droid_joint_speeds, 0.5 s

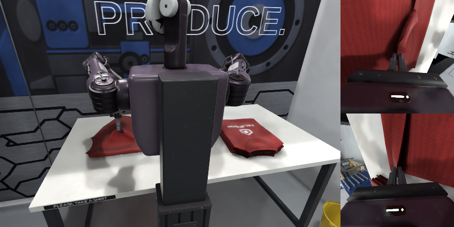R joints 103 31 -136 88 -78 41 -139, 372 -255 841, -61 -3 -79, 79 4 -61, 4. L joints 104 18 -146 66 -76 56 35, 467 257 863, -55 -3 -84, -83 -5 55, 5. Torso joints 700. Base. Camera -543 110 1400, 90 -15 -41, -16 -99 1

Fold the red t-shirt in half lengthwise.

[-0.05, -0.08, -0.03, -0.11, -0.03, 0.08, -0.07, 1.00, -0.18, -0.09, -0.02, -0.24, -0.06, 0.05, -0.13, 0.94, 0.000, 0.000, 0.000, 0.000]
